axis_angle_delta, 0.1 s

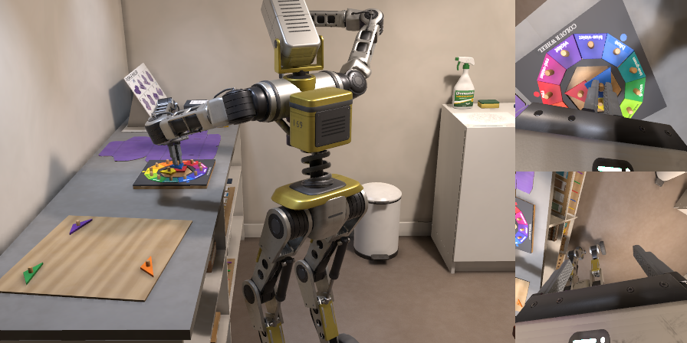R 394 -249 355, 0 0 -100, 0 -100 0, 110. L 500 224 71, -20 -3 -98, -15 99 0, 11. Base. Camera -1405 1116 794, 78 -51 -35, -56 -83 -3

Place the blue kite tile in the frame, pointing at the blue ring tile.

right position: 0.0 0.0 0.0
left position: 0.1 -0.1 -1.3; rotation: 0.04 0.08 -1.00 1.5; gripper: 0.0
base: 0.0 0.0 0.0
